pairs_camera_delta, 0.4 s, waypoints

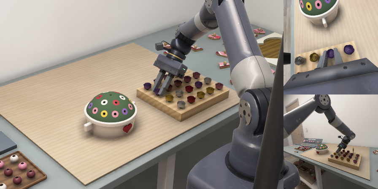R 59 -14 1681, -45 89 2, -71 -37 60, 22. Base. Camera 881, 3 -87 -50

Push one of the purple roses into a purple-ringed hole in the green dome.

position x=+1 y=-6 z=-4 rotation rx=+0.5 ry=+0.1 rz=-0.2 grip=-8 | base forward=+0 left=+0 turn_left=+0.0
